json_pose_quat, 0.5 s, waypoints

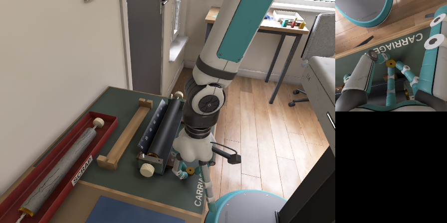R 414 154 19, 0 0 -100, 95 30 0, 22, tips 0 -19 146, 112 -37 130, 11 15 146, -11 16 146, -110 -36 132. Base. Camera 398 515 495, 19 -77 -61, -96 -27 4
{"arm": {"position": [0.414, 0.154, 0.019], "rotation": [0.001, -0.592, -0.806, 0.000], "gripper": 0.022, "thumb": [0.000, -0.019, 0.146], "index": [0.112, -0.037, 0.130], "middle": [0.011, 0.015, 0.146], "ring": [-0.011, 0.016, 0.146], "little": [-0.110, -0.036, 0.132]}, "base": [0.000, 0.000, 0.000]}

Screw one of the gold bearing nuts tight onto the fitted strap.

{"arm": {"position": [0.414, 0.154, 0.060], "rotation": [0.001, -0.589, -0.808, 0.001], "gripper": 0.005, "thumb": [0.000, -0.009, 0.141], "index": [0.101, -0.033, 0.140], "middle": [0.006, 0.009, 0.143], "ring": [-0.005, 0.008, 0.142], "little": [-0.100, -0.033, 0.140]}}
